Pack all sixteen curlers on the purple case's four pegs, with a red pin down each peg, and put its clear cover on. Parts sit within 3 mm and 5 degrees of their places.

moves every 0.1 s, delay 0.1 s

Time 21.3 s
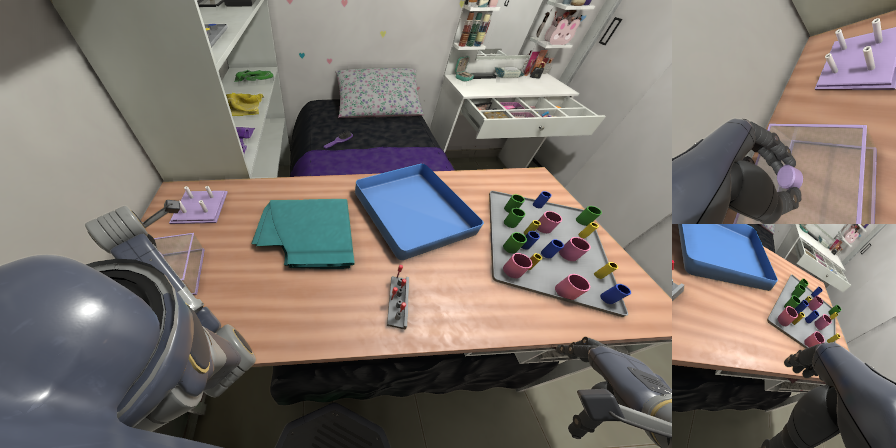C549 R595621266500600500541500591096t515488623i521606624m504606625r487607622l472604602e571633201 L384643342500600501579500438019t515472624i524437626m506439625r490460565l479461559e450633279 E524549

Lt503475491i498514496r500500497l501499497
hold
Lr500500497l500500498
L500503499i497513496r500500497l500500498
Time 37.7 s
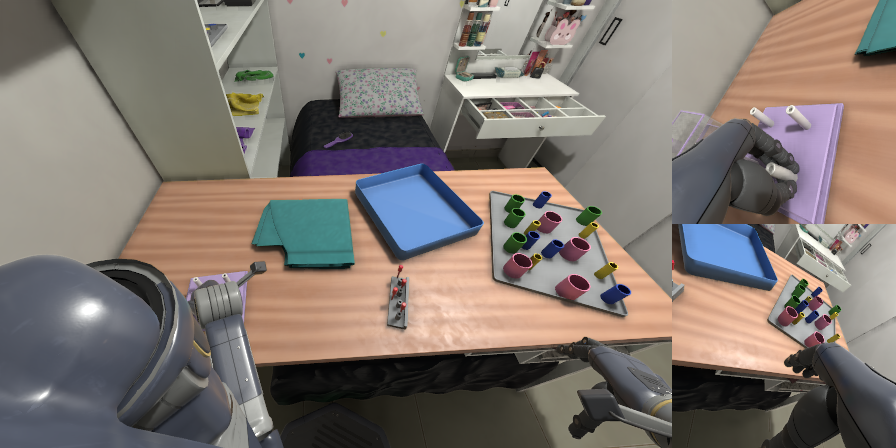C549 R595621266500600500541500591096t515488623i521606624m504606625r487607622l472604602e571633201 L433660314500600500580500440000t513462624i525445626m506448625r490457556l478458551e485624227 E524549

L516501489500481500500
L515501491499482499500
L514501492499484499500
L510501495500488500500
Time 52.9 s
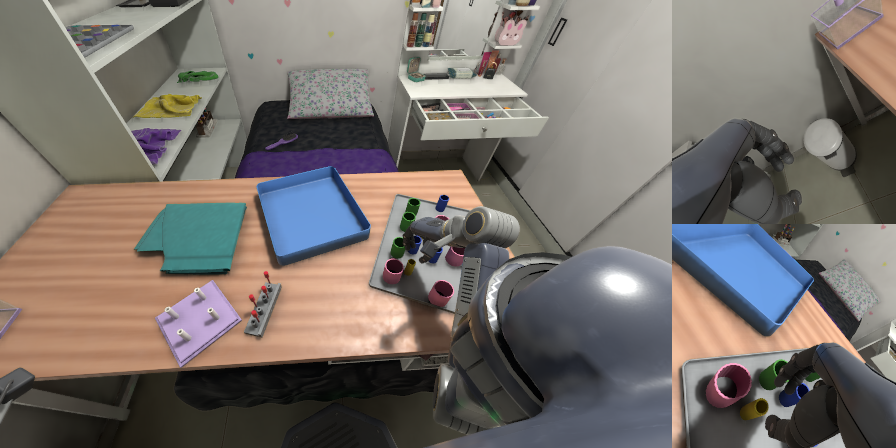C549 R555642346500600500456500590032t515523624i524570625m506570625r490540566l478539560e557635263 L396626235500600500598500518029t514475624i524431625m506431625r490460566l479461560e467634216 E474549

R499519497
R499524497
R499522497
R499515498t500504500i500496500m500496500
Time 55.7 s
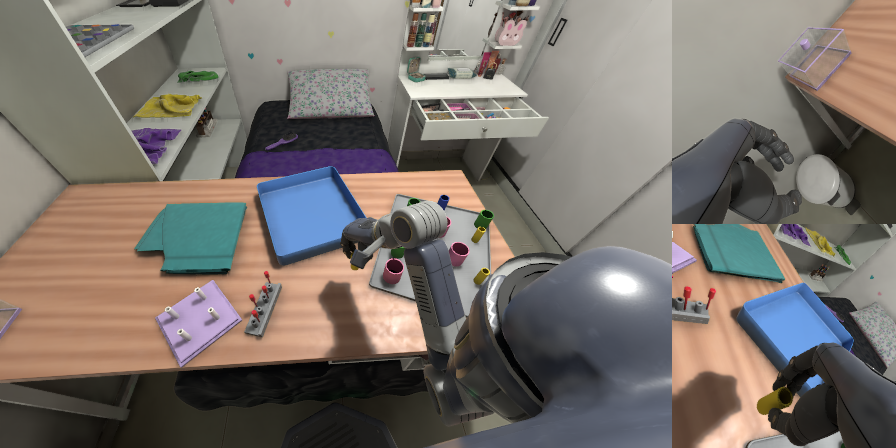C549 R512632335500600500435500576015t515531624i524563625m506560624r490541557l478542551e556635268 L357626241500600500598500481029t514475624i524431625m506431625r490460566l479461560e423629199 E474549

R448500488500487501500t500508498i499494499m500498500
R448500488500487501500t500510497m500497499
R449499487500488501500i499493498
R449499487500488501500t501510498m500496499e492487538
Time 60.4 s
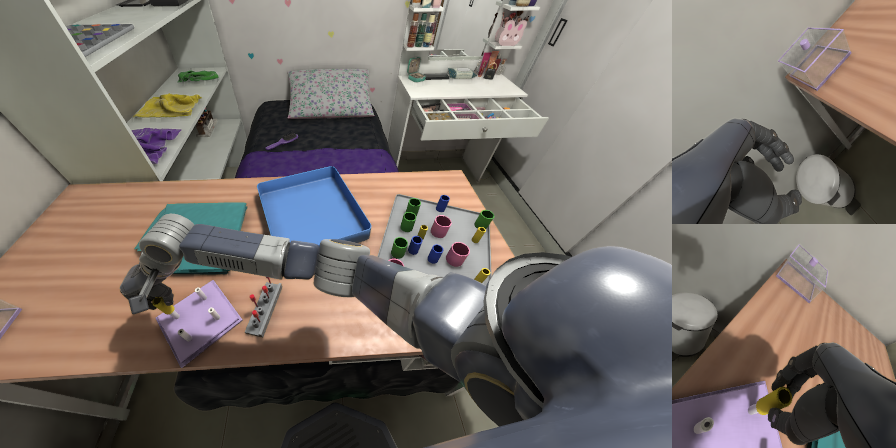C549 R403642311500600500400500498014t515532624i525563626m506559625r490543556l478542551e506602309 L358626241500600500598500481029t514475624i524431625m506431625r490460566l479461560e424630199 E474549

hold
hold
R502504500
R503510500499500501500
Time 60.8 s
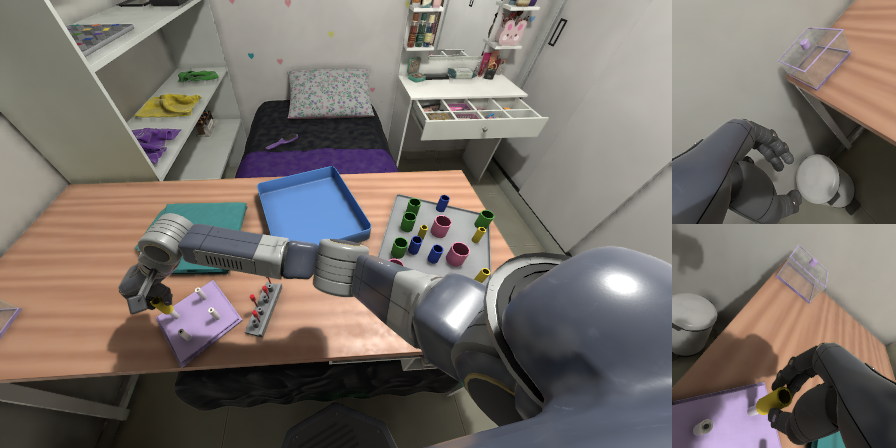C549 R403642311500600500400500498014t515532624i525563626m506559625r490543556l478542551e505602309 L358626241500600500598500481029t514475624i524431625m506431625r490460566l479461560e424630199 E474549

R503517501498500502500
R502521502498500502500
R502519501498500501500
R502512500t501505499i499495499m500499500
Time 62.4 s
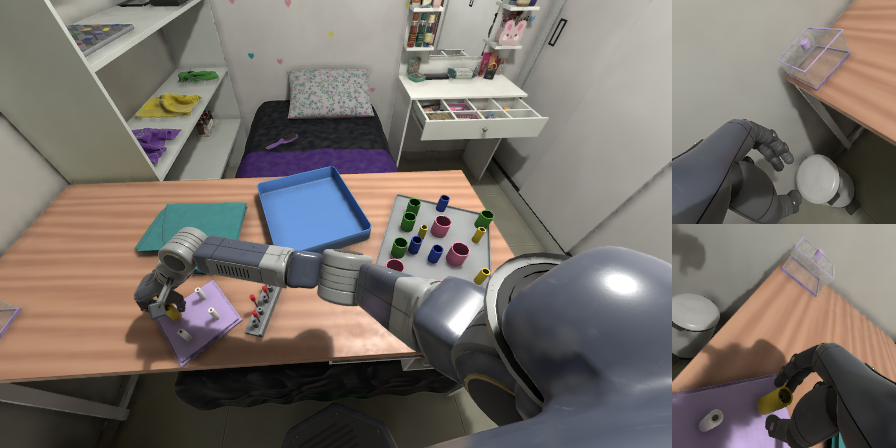C549 R403652311498600497400498498032t515523624i524571626m506570625r490541562l478540557e507606307 L358626241500600500598500481029t514475624i524431625m506431625r490460566l479461560e424630199 E474549

R509472500r500500502
R521475503500501500500r500500502l501500502
R535485506500504500500
R547494507500507500500i500500499r500499501
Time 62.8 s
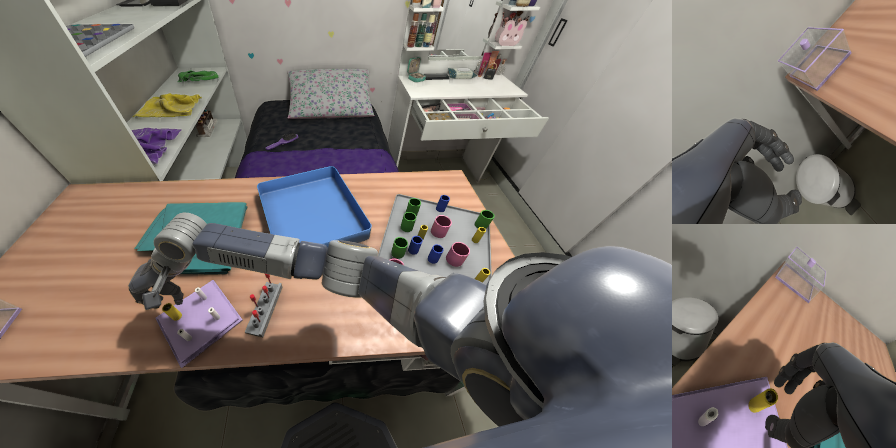C549 R407642312498600497400498498032t515523624i524571626m506570625r490541564l478540558e511605310 L358626241500600500598500481029t514475624i524431625m506431625r490460566l479461560e424630199 E474549

R553498508500510500500r500499501
R555500508500513499500
R555501508500513499500
R554500508500513499500e540520483
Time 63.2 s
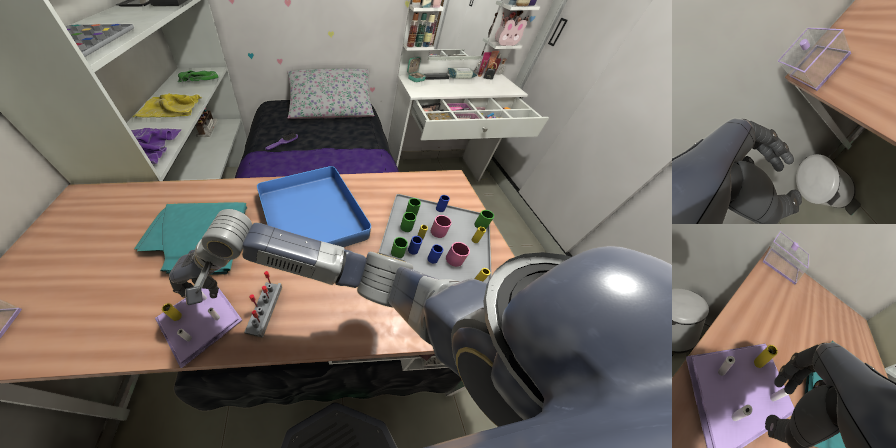C549 R428640316497600498401497513032t515523624i524570625m506570625r490540566l479539560e529616309 L358626241500600500598500481029t514475624i524431625m506431625r490460566l479461560e424630199 E474549

R555500508500513499500e538519479
R555500509500513499500
R555501508499513499500
R555501508500512498500
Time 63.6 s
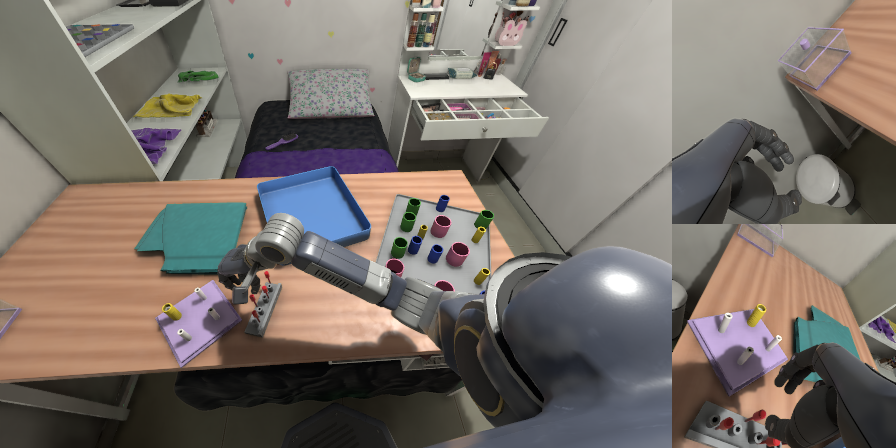C549 R452640320497600498405497532032t515523624i524570625m506570625r490540566l479539560e546625299 L357626241500600500598500481029t514475624i524431625m506431625r490460566l479461560e424630199 E474549

R555501508500512498500
R555501508500513499500
R555501508500513499500
R555500508500512498500
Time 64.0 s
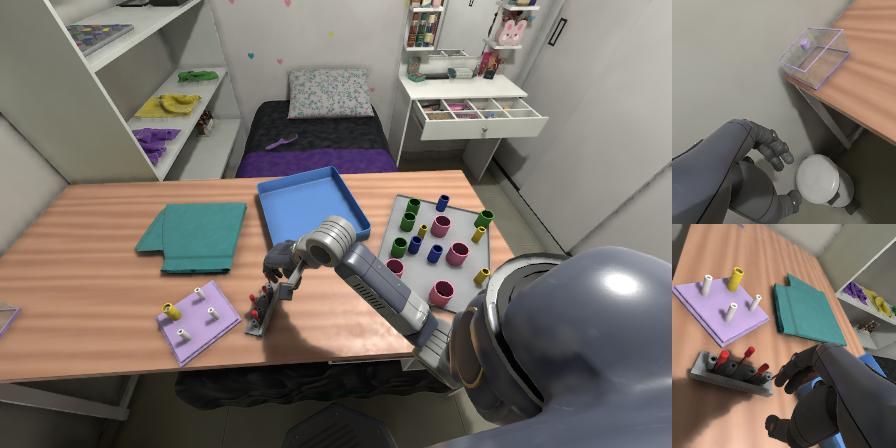C549 R475640324497600499414498550032t515523624i524570625m506570625r490540566l479539560e554633278 L357626241500600500598500481029t514475624i524431625m506431625r490460566l479461560e424630199 E474549

R555500508500512498500
R555501508500513499500
R556502507500513499500
R556501506500512499500
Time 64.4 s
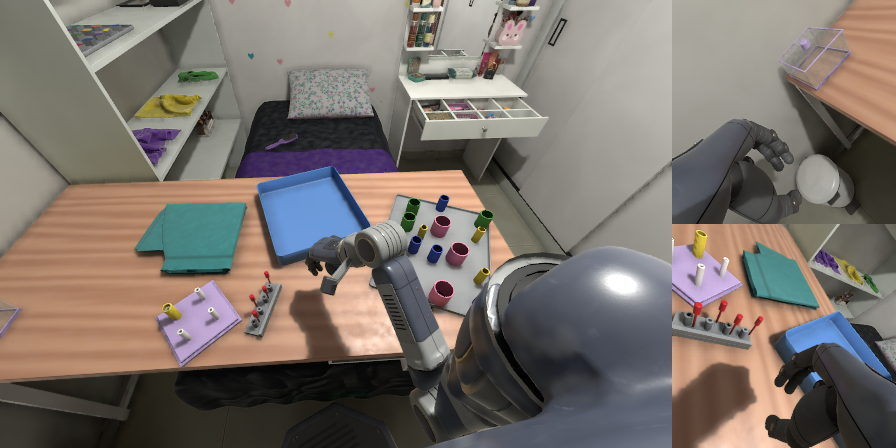C549 R499640328497600500425498566032t515523624i524570625m506570625r490540566l479539560e548636258 L357626241500600500598500481029t514475624i524431625m506431625r490460566l479461560e424630199 E474549

R555501507500512499500
R555501507499512499500
R555501506499512499500
R556500506500513499500
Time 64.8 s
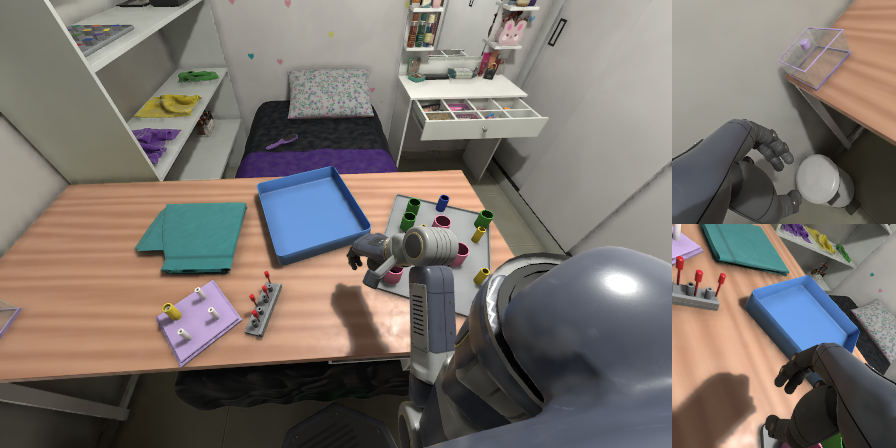C549 R522640331498600500439499579032t515523624i524570625m506570625r490540566l479539560e541635252 L357626241500600500598500481029t514475624i524431625m506431625r490460566l479461560e424630200 E474549

R555500505500513499500
R555500505500512499500
R555500505500512499500
R555500505500513499500
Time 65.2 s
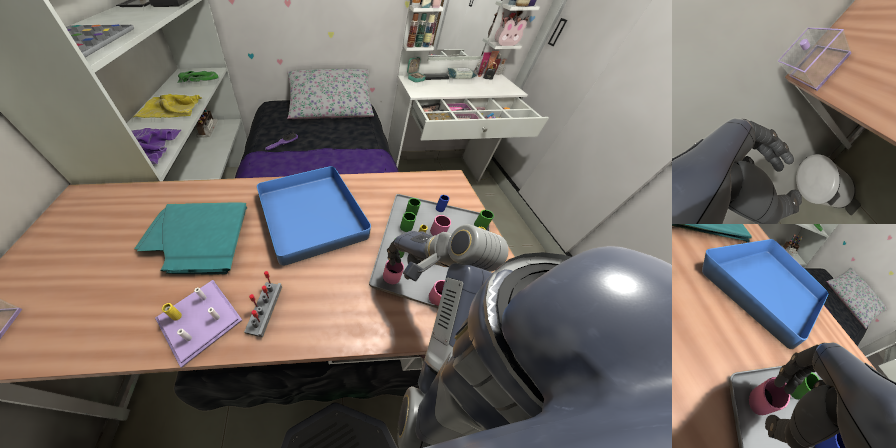C549 R546640333499600500455499589032t515523624i524570625m506570625r490540566l479539560e542636255 L357626241500600500598500481029t514475624i524431625m506431625r490460566l479461560e424630199 E474549

R555500505500513499500
R555500504500512499500e522499511
R555500503500512500500e524498510
R555500503500512500500e522497512
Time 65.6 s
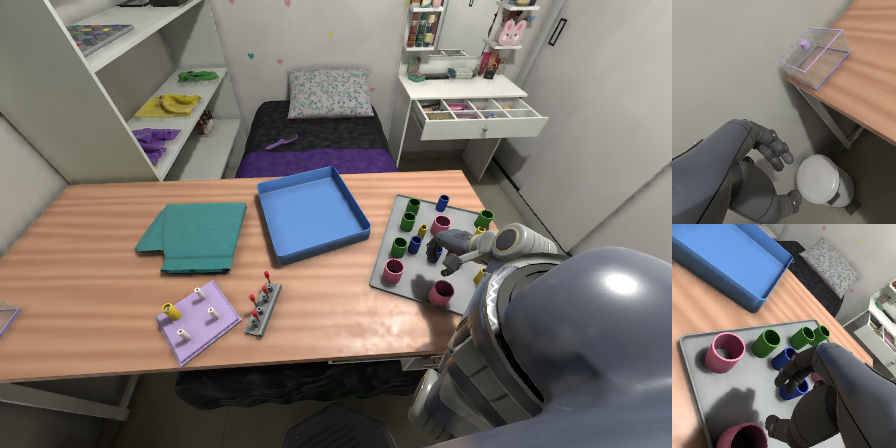C549 R570641336499600500472500596032t515523624i524570625m506570625r490540566l479539560e549636261 L357626241500600500598500481029t514475624i524431625m506431625r490460566l479461560e424630199 E474549

R553499503500512499500e521497513
R550502503500512499500
R546506502500511499500
R533510501500507499500
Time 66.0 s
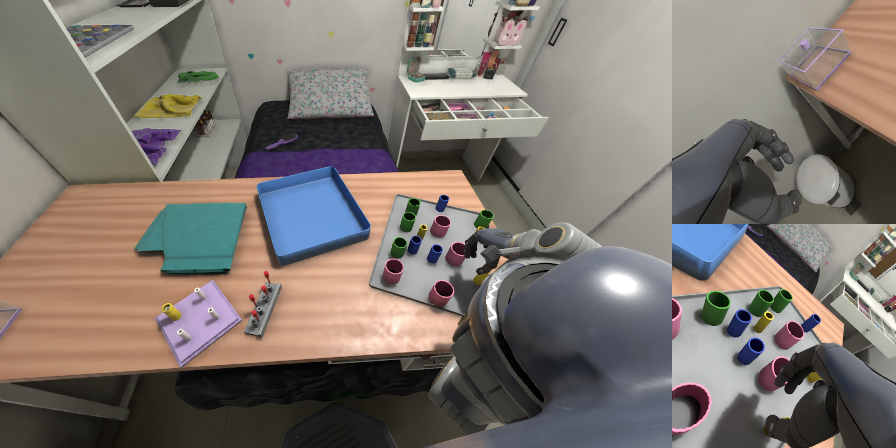C549 R593641337499600500491500600032t515523624i524570625m506570625r490540566l479539560e559634266 L357626241500600500598500481029t514475624i524431625m506431625r490460566l479461560e423630199 E474549

R517512500e498500503
R506508499501501499500e493501502
R500503499
R500500499500501500500
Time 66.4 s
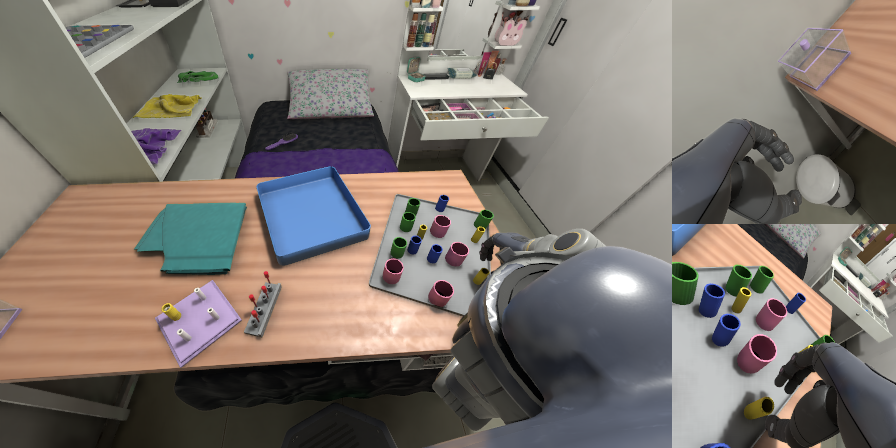C549 R603645338500600500497500600032t515523624i524570625m506570625r490540566l479539560e559634267 L357626241500600500598500481029t514475624i524431625m506431625r490460566l479461560e423630199 E474549

hold
hold
R500500499
hold
hold
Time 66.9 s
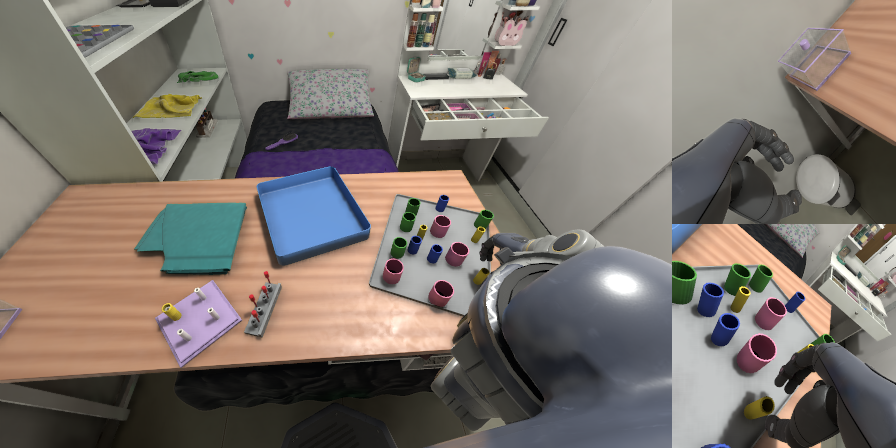C549 R602646338500600500498500600032t515523624i524570625m506570625r490540566l479539560e559634267 L357626241500600500598500481029t514475624i524431625m506431625r490460566l479461560e423630199 E474549

R499500499
hold
hold
R500504498
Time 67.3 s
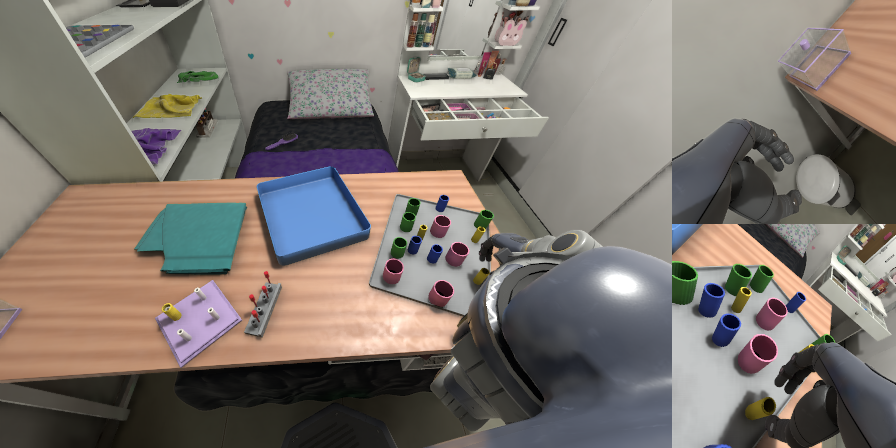C549 R602646338500600500498500600032t515523624i524570625m506570625r490540566l479539560e559634267 L357626241500600500598500481029t514475624i524431625m506431625r490460566l479461560e423630199 E474549

R501508497
R501514498
R500518499
R500515499
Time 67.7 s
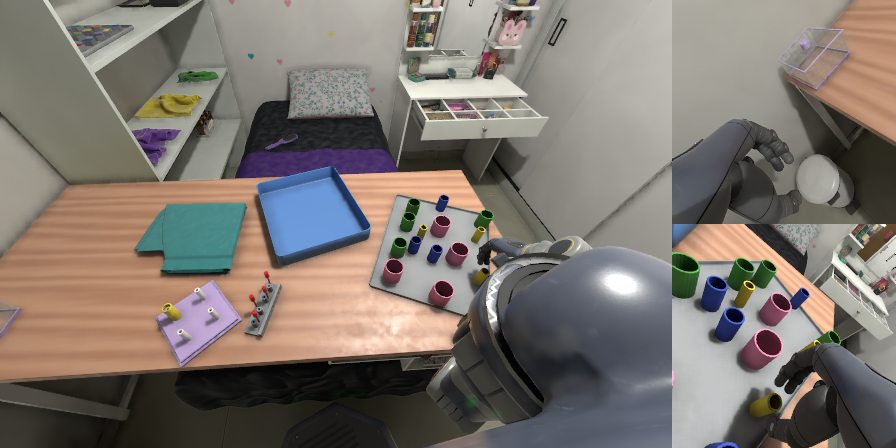C549 R602650338500600500498500600032t515523624i524570625m506570625r490540566l479539560e557635266 L357626241500600500598500481029t514475624i524431625m506431625r490460566l479461560e423630199 E474549

R500511499t500505500i500497500m500496500
R501506499t500511500i500489500m500489500
R501503499t500508500i500492500m500492500
Rt500505499i500499500m500498499r500500499l500500499
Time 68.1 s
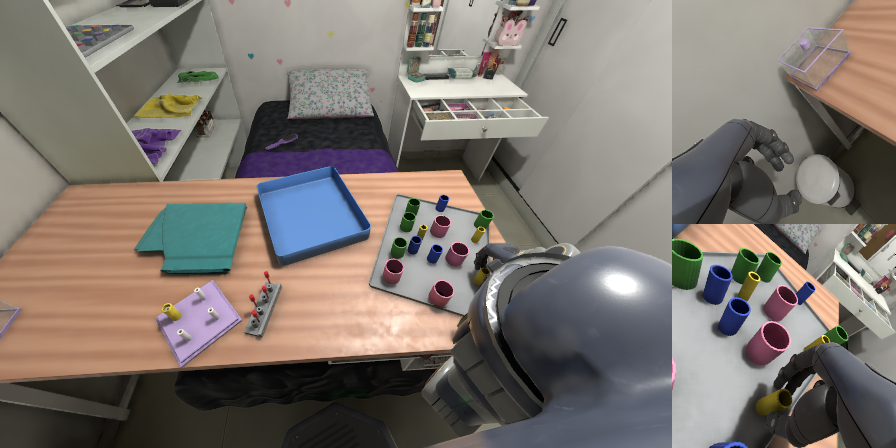C549 R602655338500600500498500600020t515530625i524565625m506564625r490540566l479539560e555635265 L357626241500600500598500481029t514475624i524431625m506431625r490460566l479461560e423630199 E474549

R500500499t501509497i499498499m500498498r500500497l500500497
Rt501511496i499496498m500497498
Rt501509498r500500497
Rt501505499r500500497l501501498
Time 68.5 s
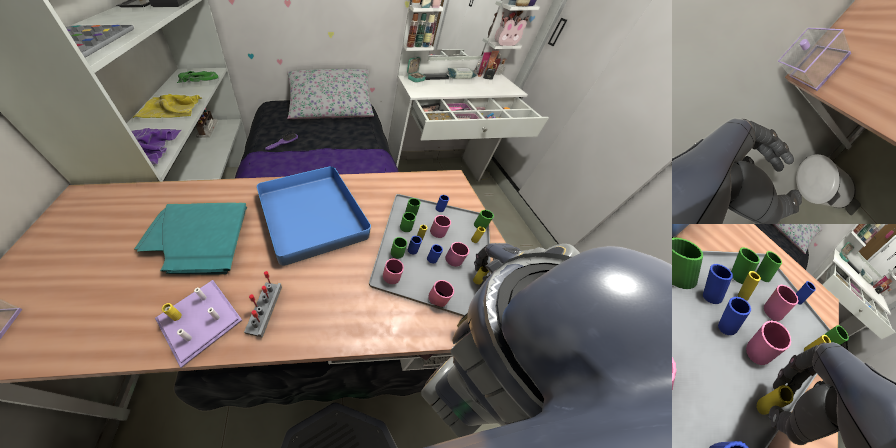C549 R602655337500600500498500600015t515534623i524565625m506562624r490540563l479540557e555635265 L357626241500600500598500481029t514475624i524431625m506431625r490460566l479461560e423630199 E474549

Rt501503499i499495499m500498500l501501498
R500498499t501504499m500499500r500500497l501501498
R500493499r500501497l500500498
R501484499t501506499l500500498
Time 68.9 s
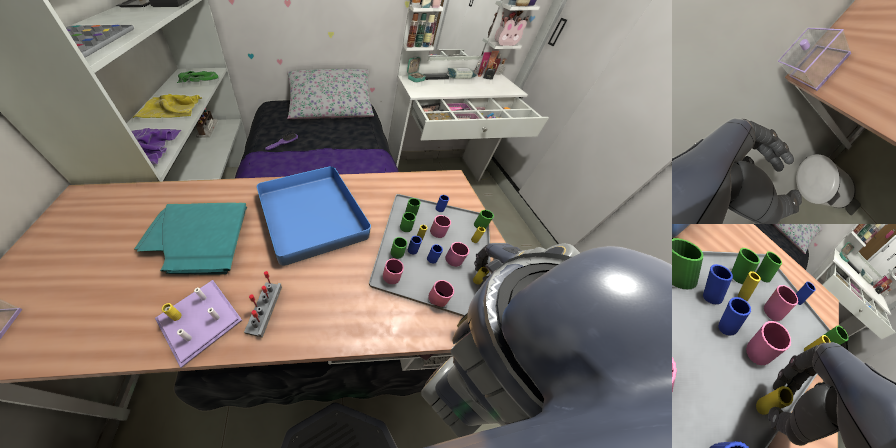C549 R602654337500600500498500600015t515532624i523564625m506561624r490540560l479541555e555635265 L357626241500600500598500481029t514475624i524431625m506431625r490460566l479461560e423630199 E474549

R501470499
R498459499m500498499r500501498l500501498
R489459499
R478465499500499500500
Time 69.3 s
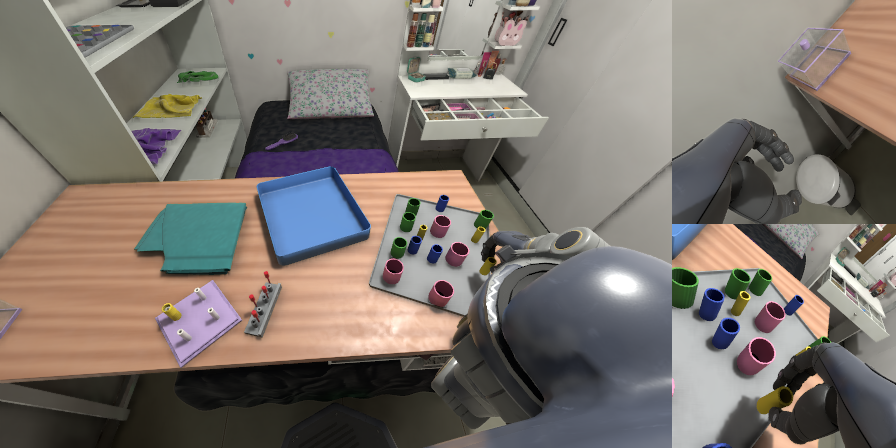C549 R601641337500600500498500600015t515532624i523564625m506561624r490541558l478541552e560634268 L357626241500600500598500481029t514475624i524431625m506431625r490460566l479461560e423630199 E474549

R463478498500496500500t500507498i500495499r500501499
R451490498500494500500l500500499
R445497498500491501500t500508498m500497500
R444499497500488501500t501509497i499494498m500497499
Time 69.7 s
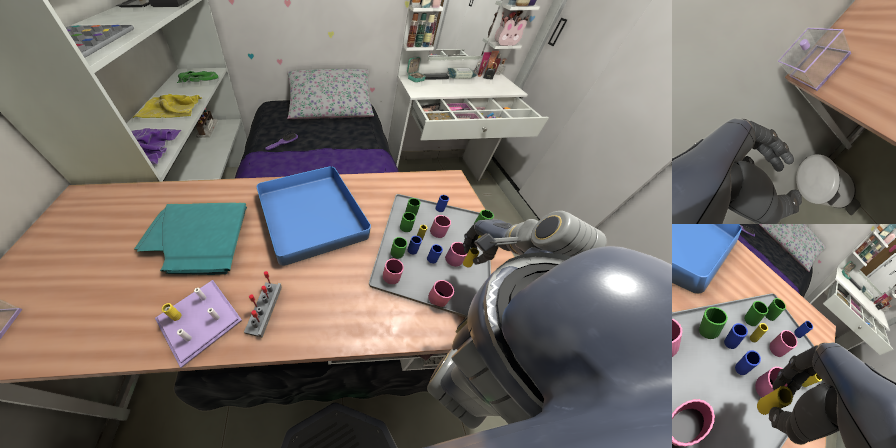C549 R583633337501600500491500600015t514533624i524564625m506561624r490542556l478541551e558634268 L357626241500600500598500481029t514475624i524431625m506431625r490460566l479461560e423630199 E474549

R445500497500486500500m500496499r499501499
R445500497500486500500t501506499i499496499m500498499
R445500497500487501500
R445500497500487501500
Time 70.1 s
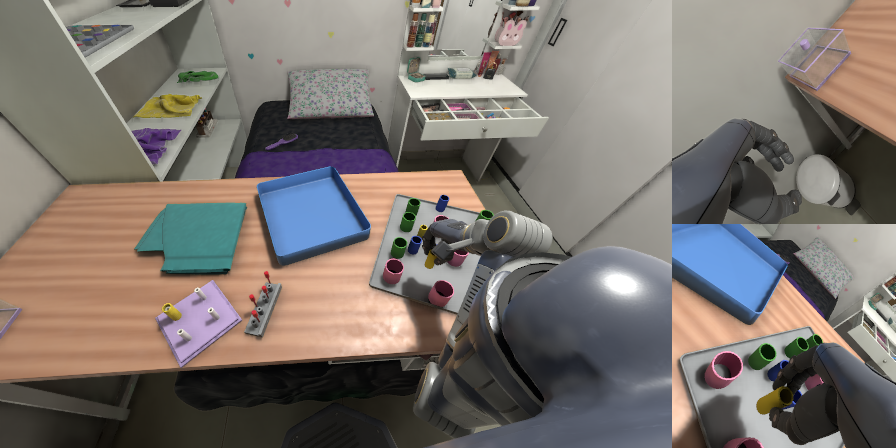C549 R559633336501600500471500596015t514533624i524564625m506561624r490543556l478541551e550636263 L357626241500600500598500481029t514475624i524431625m506431625r490460566l479461560e424630199 E474549

R445500497500486501500t502506498
R446500497500487500500
R446500497500487500500
R445500496500487501500
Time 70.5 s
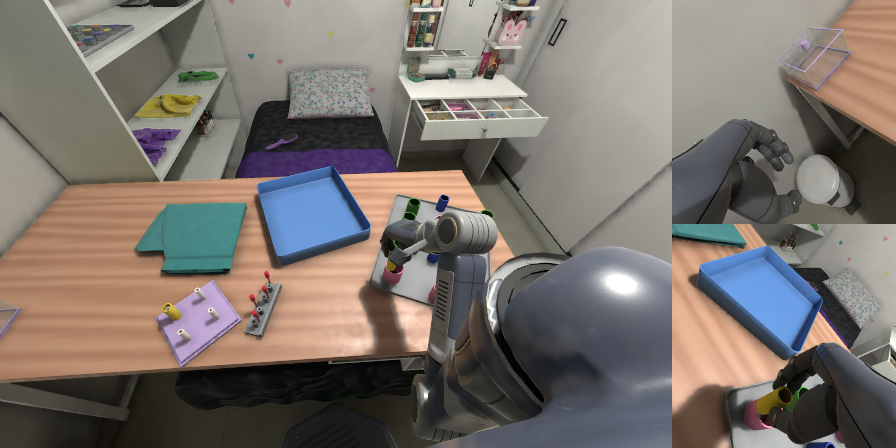C549 R535633335501600500453500588015t515533624i524564625m506561624r489543556l478541551e547636260 L357626241500600500598500481029t514475624i524431625m506431625r490460566l479461560e424630199 E474549

R445500496500487501500
R446499496500487501500e511499516
R446499495500487501500t501508498i499495499m500497499e513498523
R447500495500488500500t501509498i499494499
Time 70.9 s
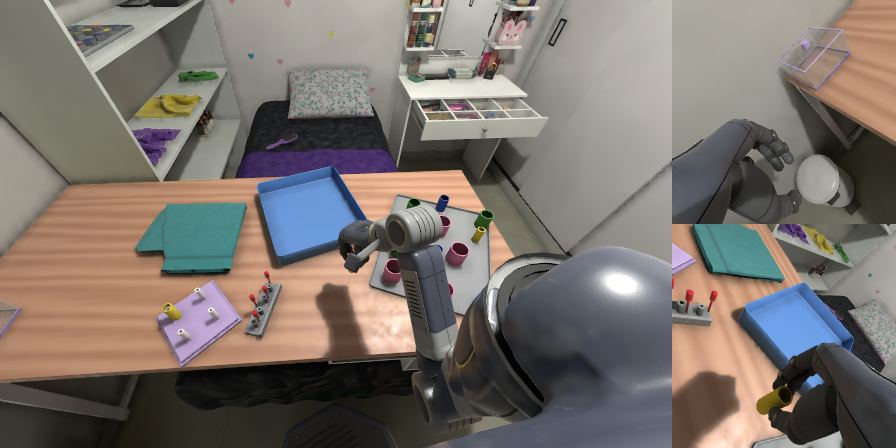C549 R510633333501600500436500577015t515533624i524564625m506561624r489543556l478541551e550636265 L357626241500600500598500481029t514475624i524431625m506431625r490460566l479461560e424630199 E474549

R446500495500488500500
R445499496500487501500t501510498i499493498m499496499
R445499495500487502500
R446499495500488501500t501510497
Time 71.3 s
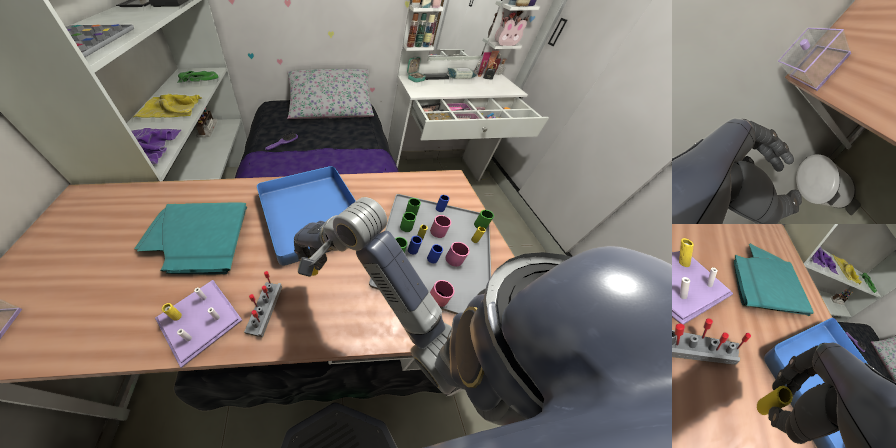C549 R486633331501600500423501563014t515533624i524564625m506560624r489543556l478541551e553633280 L357626241500600500598500481029t514475624i524431625m506431625r490460566l479461560e424630199 E474549

R446499495500488501500
R445499495500488501500
R445499495501488501500
R446499494501488501500
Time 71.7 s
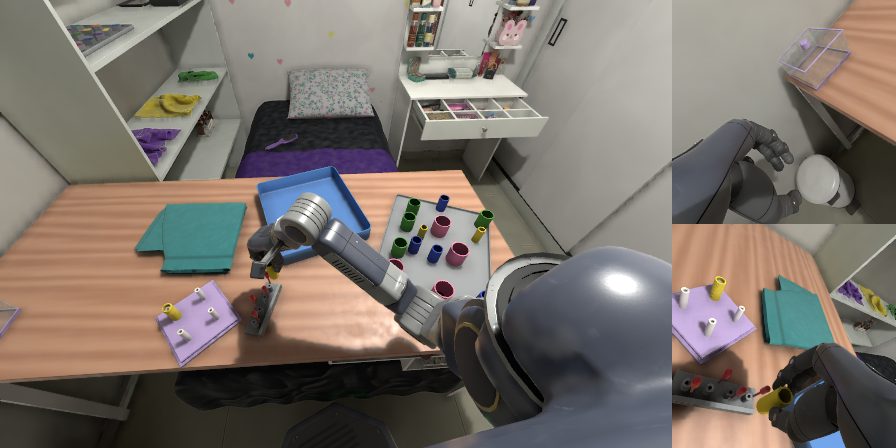C549 R461633329501600500412501548014t515533624i524564625m506560625r489543556l478541551e546627296 L357626241500600500598500481029t514475624i524431625m506431625r490460566l479461560e424630199 E474549

R446499494500487502500e471479526
R446499494500488502500e468477523
R446499495500488501500
R447499494500488501500
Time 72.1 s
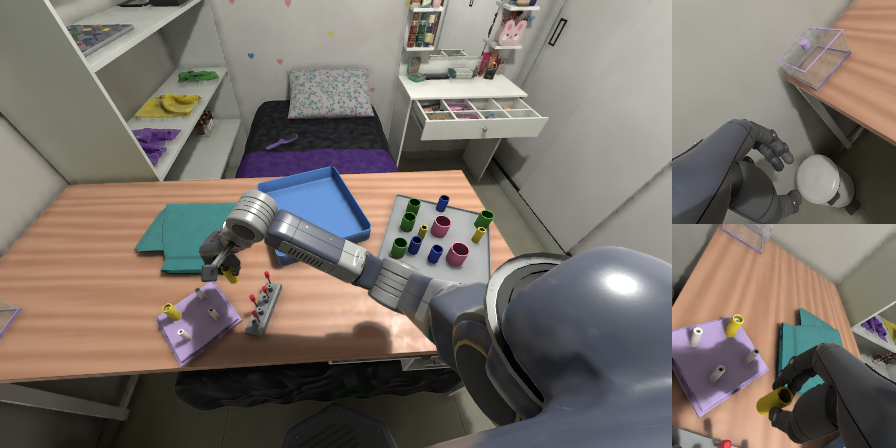C549 R437633326501600500405501531014t515533624i524564625m506560625r489543556l478541551e533618308 L357626241500600500598500481029t514475624i524431625m506431625r490460566l479461560e424630199 E474549

R451502495500489502500
R458507496500491502500
R474511498500494501500
R490512499
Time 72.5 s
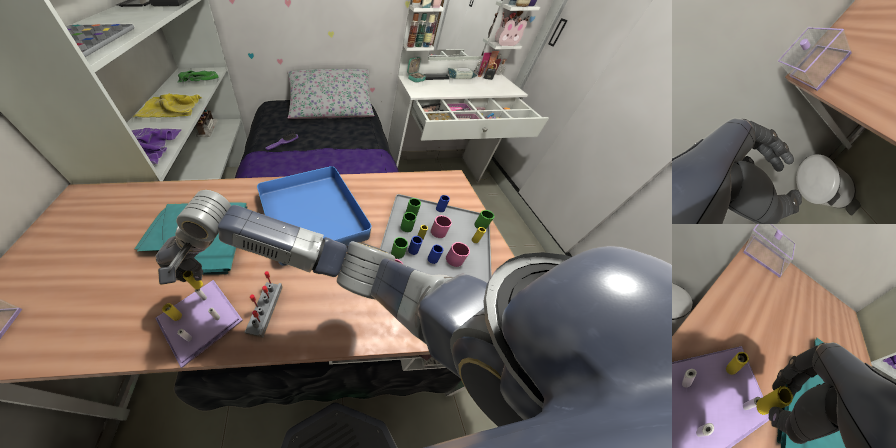C549 R417636323501600500401501516014t515533624i524564625m506560625r489543556l478541551e517608311 L358626241500600500598500481029t514475624i524431625m506431625r490460566l479461560e425630199 E474549

R499507500t500508498m500497499
R502502501t500506498i499495498m500498499
hold
Ri499495499
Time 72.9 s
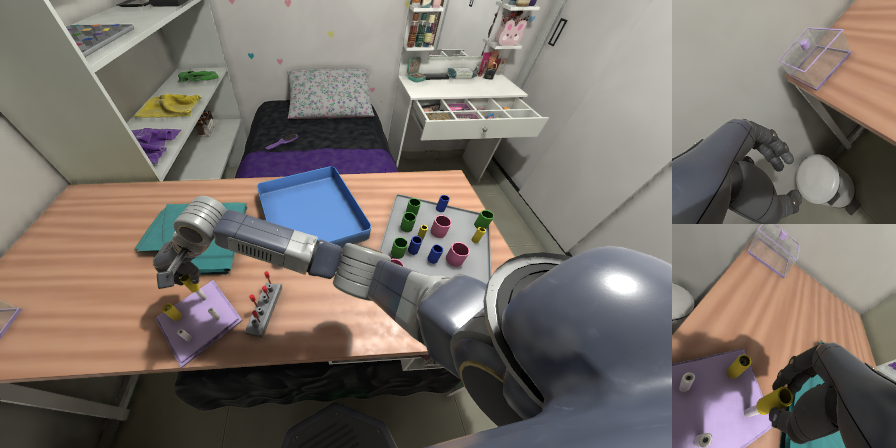C549 R415638323500600500401500515014t514532624i524563625m506560624r489543556l478541551e515608310 L358626241500600500598500481029t514475624i524431625m506431625r490460566l479461560e424630199 E474549

Rt501507498
hold
R502499500
R503498500
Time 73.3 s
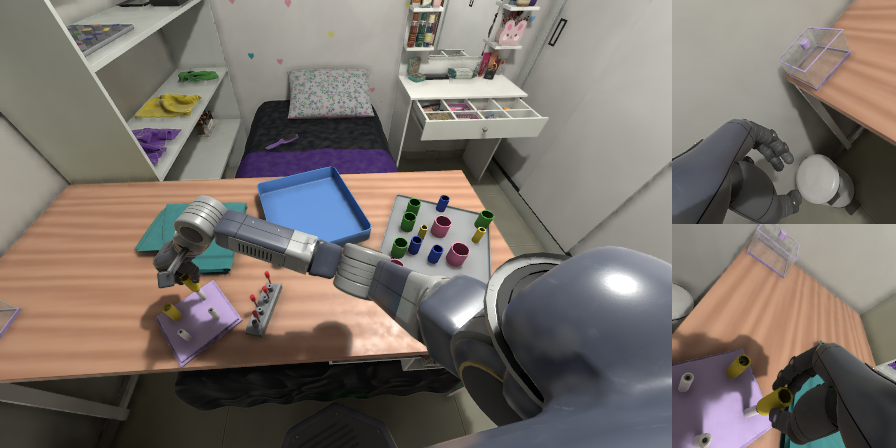C549 R415638324500600500401500515014t514532624i524563625m506560624r489543556l478541551e515608310 L358626241500600500598500481029t514475624i524431625m506431625r490460566l479461560e424630199 E474549

hold
hold
hold
R502501500499500501500
R502502500497500503500
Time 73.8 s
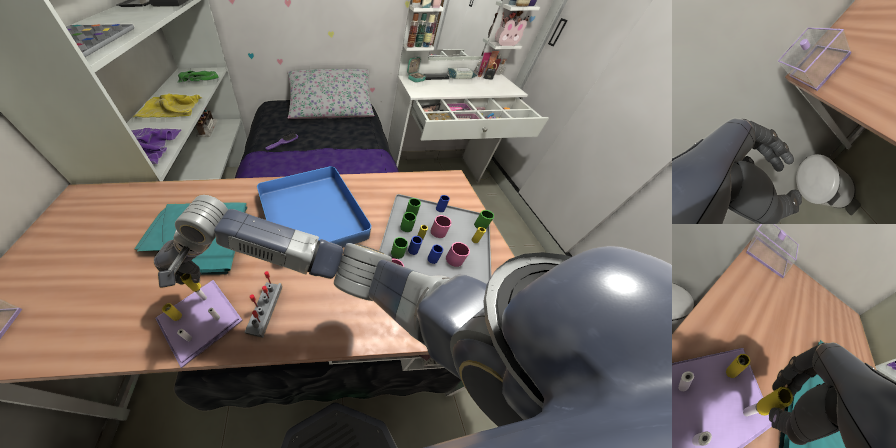C549 R416638324500600500401500515014t514532624i524563625m506560624r489543556l478541551e516608310 L358626241500600500598500481029t514475624i524431625m506431625r490460566l479461560e424630199 E474549

R502502500497500503500
R502502500497500503500
R502503500
R502504500
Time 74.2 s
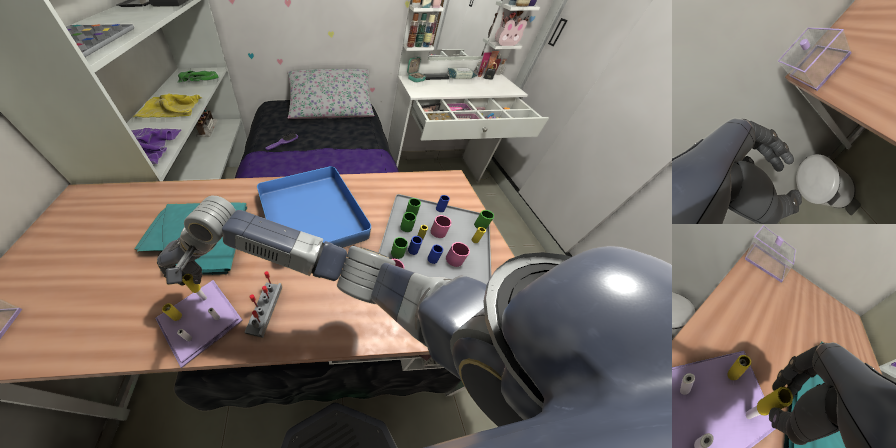C549 R416639324496600495401497515014t514532624i524563625m506560624r489543556l478541551e517610310 L358626241500600500598500481029t514475624i524431625m506431625r490460566l479461560e424630199 E474549

R501505500
R501506499
hold
hold
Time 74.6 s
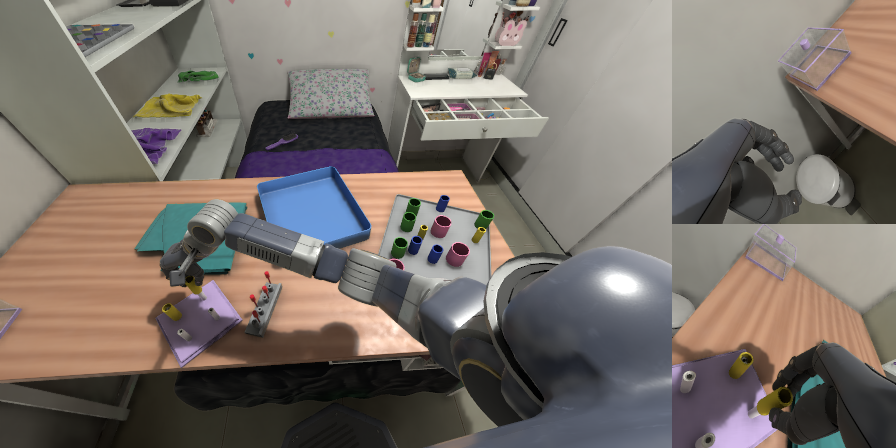C549 R416642324496600495401497515014t514532624i524563625m506560624r489543556l478541551e518611309 L358626241500600500598500481029t514475624i524431625m506431625r490460566l479461560e424630199 E474549

R502499500
hold
R502500499
R501504499
R501509500
R502516499
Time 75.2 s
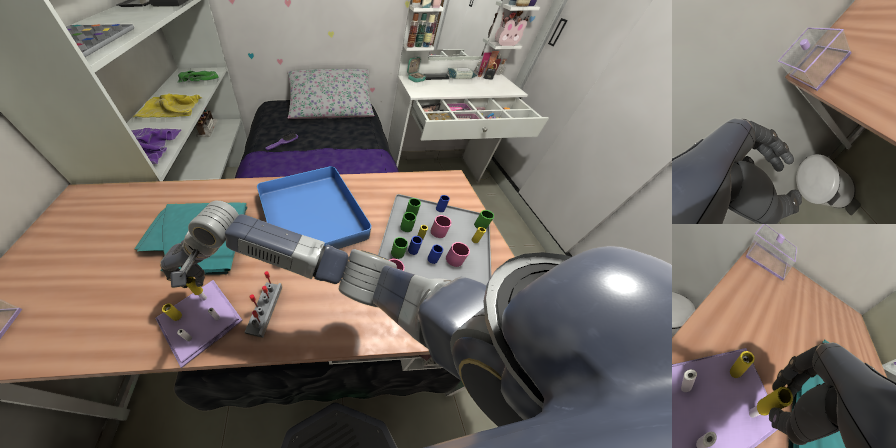C549 R416643324496600495401497515014t514532624i524563625m506560624r489543556l478541551e518612309 L358626241500600500598500481029t514475624i524431625m506431625r490460566l479461560e424630199 E474549

R502521499
R502518499
R501512500t501505499i499496499m500499499
R501506500t500502500i500499500m500499500
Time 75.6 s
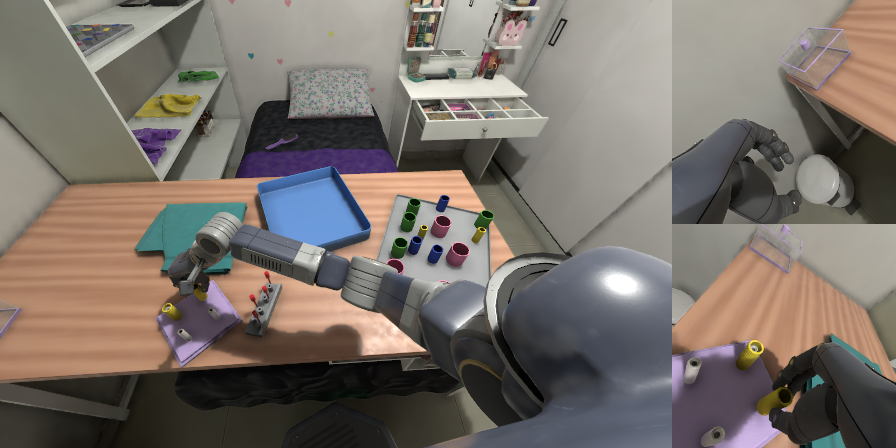C549 R416651324496600495401497515014t514532624i524563625m506560624r489543556l478541551e519614307 L358626241500600500598500481029t514475624i524431625m506431625r490460566l479461560e424630199 E474549

R501503499t500499500i500501500m500501500
Rt500498500i500502500m500502500
Rt500497500i500504500m500504500
Rt500496500i500505500m500505500
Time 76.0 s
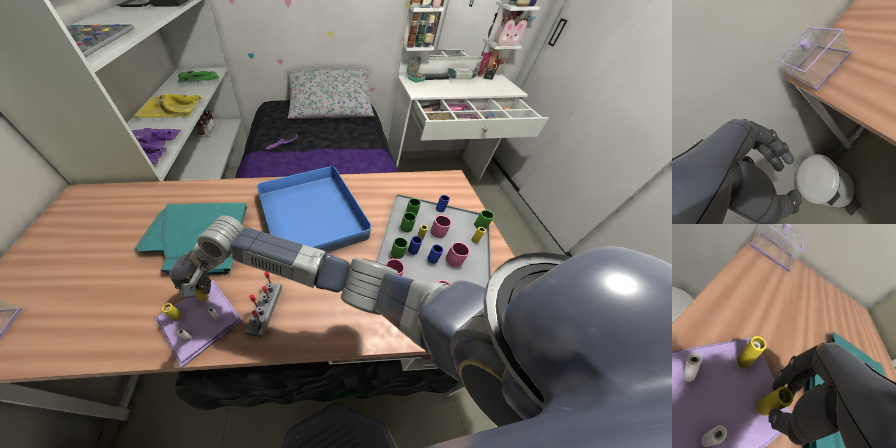C549 R416653324496600495401497515017t514531624i524565626m506561624r489543556l478541551e519614306 L358626241500600500598500481029t514475624i524431625m506431625r490460566l479461560e424630199 E474549

Rt501494500i500505500m500507501r500498504l501499504
Rt501495500m500506501r500499503l500499503
Rt501496500r500498507l501498506
R502498500m501502500r500500504l500499503
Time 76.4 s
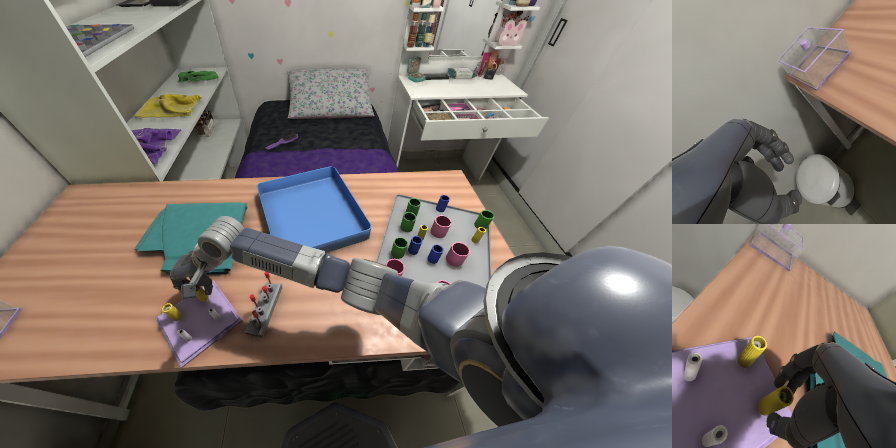C549 R416653324496600495401497515029t515525624i524570626m506568625r490542559l478541553e519614306 L358626241500600500598500481029t514475624i524431625m506431625r490460566l479461560e424630199 E474549

R502493500r500500504l500500503
R502487500r500500502l501500502e501495506
R505478500r500500502l501500502
R510472502r500500502
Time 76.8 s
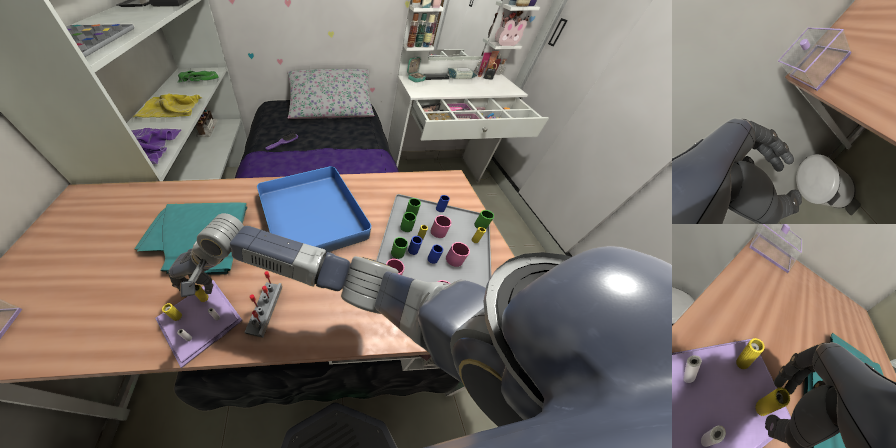C549 R416650324496600495401497515032t515523624i524570626m507570625r490541563l478540557e519614307 L358626241500600500598500481029t514475624i524431625m506431625r490460566l479461560e424630199 E474549

R522476505500501500500l500500501
R537487508500503500500r500499501l500500501
R547495511500506500500
R552498513500509500500r500499501
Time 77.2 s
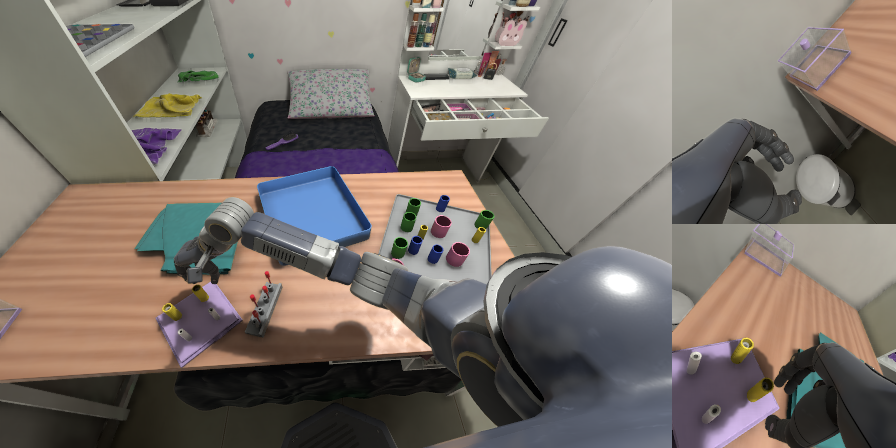C549 R426641326496600496402496517032t515523624i524570626m507570625r490541565l478539559e526615309 L358626241500600500598500481029t514475624i524431625m506431625r490460566l479461560e424630199 E474549

R554500513500510499500
R555500513500511499500
R555500513500511499500e531515479
R554500513500510499500
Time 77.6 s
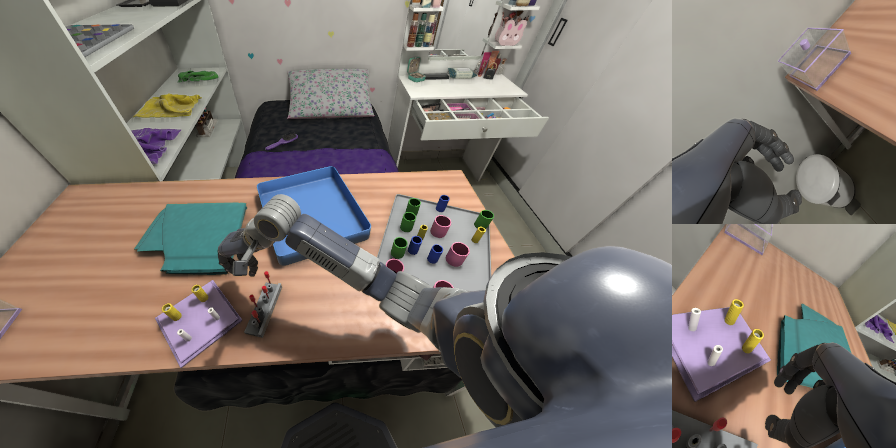C549 R448641332495600497405496532032t515523624i524570626m507570625r490540566l478539559e540624301 L357626241500600500598500481029t514475624i524431625m506431625r490460566l479461560e424630199 E474549

R554500513500510499500
R555501513500511498500
R555501513500511498500
R555500513499510499500
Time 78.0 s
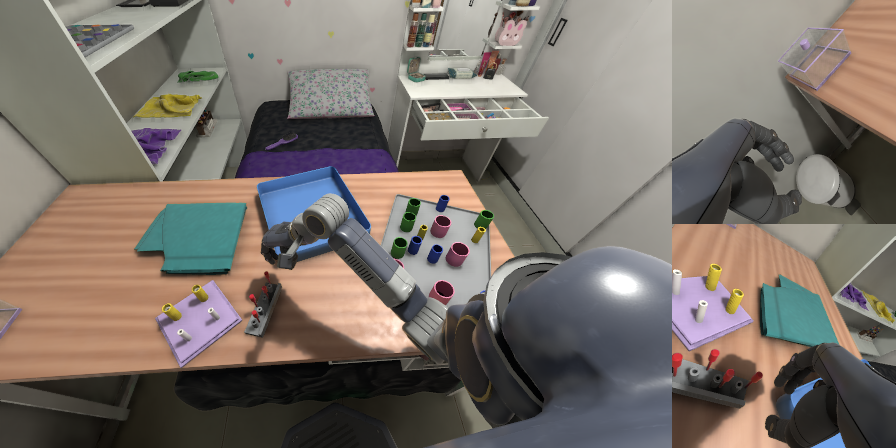C549 R471641338495600498411497546032t515523624i524570626m507570625r490540566l478539559e551630289 L357626241500600500598500481029t514475624i524431625m506431625r490460566l479461560e424630199 E474549

R554500513499510499500
R554500513500510499500
R554500514500510499500
R554500513500511499500
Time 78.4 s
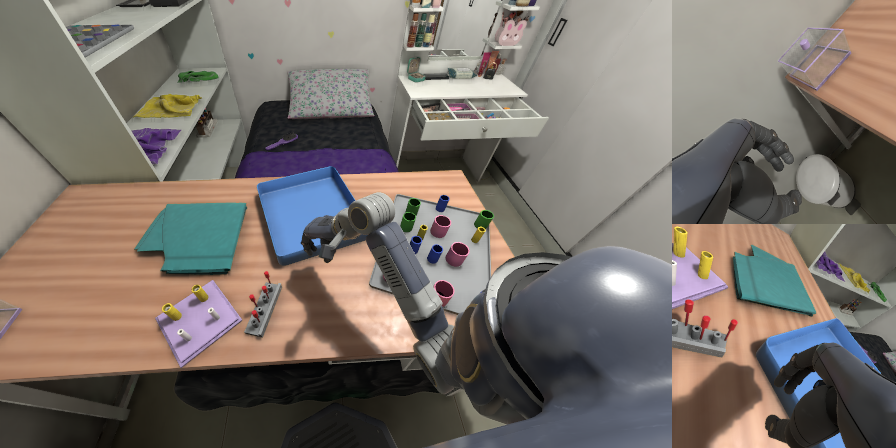C549 R495641344496600498420498560032t515523624i524570626m507570625r490540566l478539559e554633278 L357626241500600500598500481029t514475624i524431625m506431625r490460566l479461560e424630199 E474549

R554500513500511499500
R554500513500510499500e507500495
R554500513500510499500
R554500513500511499500
